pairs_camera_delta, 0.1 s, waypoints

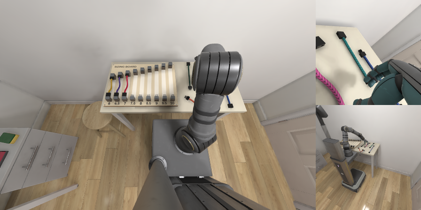R 324 -169 680, 0 41 91, 97 -21 9, 37, tips 13 15 105, 18 64 106, 4 64 105. Base. Head 0 66. Camera 1415, 0 -41 -91

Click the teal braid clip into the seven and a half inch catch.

position x=+51 y=+10 z=-6 rotation rx=+0.0 ry=+4.5 rz=+10.0 thumb thumb_x=+0 thumb_y=+0 thumb_z=+0 index index_x=+1 index_y=+0 index_z=+0 middle middle_x=+0 middle_y=+0 middle_z=+0 | base forward=+0 left=+0 turn_left=+0.0 | head pan=+0.6 tilt=-0.4
